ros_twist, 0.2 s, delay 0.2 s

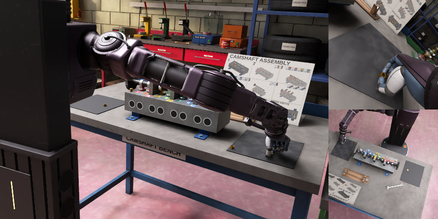R 332 -617 -3, 0 0 -100, 96 -27 0, 4, tips 15 26 90, 16 49 90, 6 37 59, -8 34 53, -18 33 48. Base. Camera -676 -611 445, 89 34 -31, 37 -93 5

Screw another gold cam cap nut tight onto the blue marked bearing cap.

twist: {linear: {x: 0.002, y: 0.000, z: 0.045}, angular: {x: 0.00, y: 0.00, z: 0.02}}
gripper: {position: 0.000}
thumb: {thumb_x: 0.002, thumb_y: 0.008, thumb_z: -0.004}
index: {index_x: 0.001, index_y: -0.005, index_z: -0.002}
middle: {middle_x: 0.000, middle_y: 0.000, middle_z: -0.007}
ring: {ring_x: 0.000, ring_y: 0.000, ring_z: -0.005}
little: {little_x: -0.001, little_y: 0.000, little_z: -0.005}
cmd_vel: {linear: {x: 0.000, y: 0.000}, angular: {z: 0.00}}
